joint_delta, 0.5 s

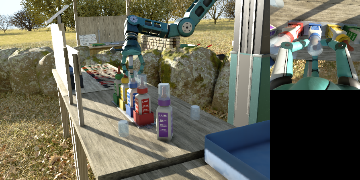R joints 10 35 70 38 -91 112, 591 -22 1009, 0 0 -100, -45 -89 0, 37, tips 0 -27 151, 22 13 151, -24 14 151. Torso joints 835. Base. Camera 1002 1095 1250, -34 -90 -26, -93 36 -5

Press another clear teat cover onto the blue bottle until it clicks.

R499503490500506496502t500499500i501500500m499500500 B500500500
